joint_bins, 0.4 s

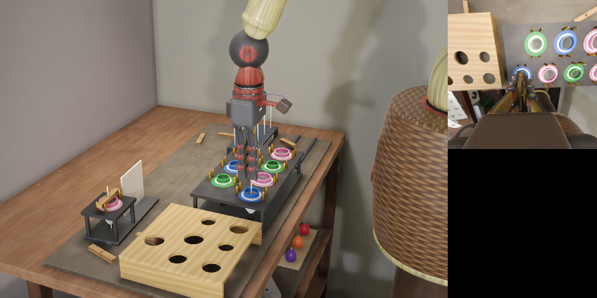R joints -18 13 46 99 0 21 18, 459 144 143, -2 0 -100, 0 -100 0, 1. Torso joints 419. Base. Camera 89 1158 687, 36 -84 -41, -92 -39 0

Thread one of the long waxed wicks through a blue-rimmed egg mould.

128 136 131 124 128 121 128 0 128 128 128 128
